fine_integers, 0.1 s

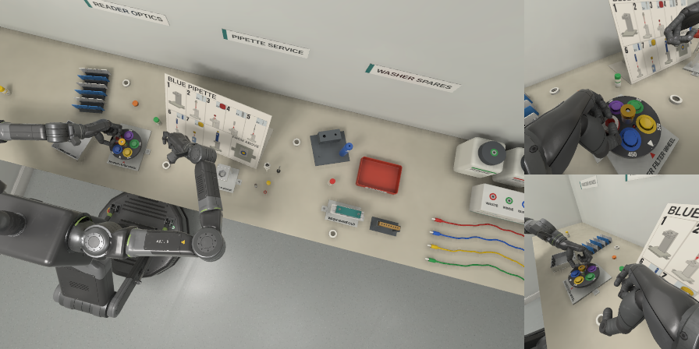R 378 -259 143, -37 56 -74, 83 56 1, 29, tips 16 16 107, 16 77 107, 6 44 74, -10 40 66, -21 39 60. L 393 -23 53, -18 -51 -84, -93 37 -3, 2, tips 19 -34 103, 19 -59 105, 6 -43 74, -10 -40 66, -21 -39 60. Base. Camera 162 -692 1357, 18 4 -98, 25 -97 0
37829,-25881,14336,-11494,-21746,-4486,2883,1613,1649,10706,1604,7697,10729,650,4367,7384,-957,3991,6611,-2114,3933,5960,39340,-2345,5343,14804,-22001,4633,229,1938,-3390,10291,1886,-5894,10450,639,-4345,7400,-1001,-4019,6638,-2143,-3906,5977,0,0,0

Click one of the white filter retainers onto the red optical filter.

37872,-25894,14326,-11492,-21742,-4486,2914,1607,1645,10711,1645,7760,10793,651,4397,7352,-959,3992,6613,-2097,3943,5963,39170,-2200,3730,14902,-21947,4404,1040,1638,-2890,10791,1691,-6576,10865,636,-4349,7417,-1004,-4020,6650,-2122,-3919,5984,-8,-26,-2
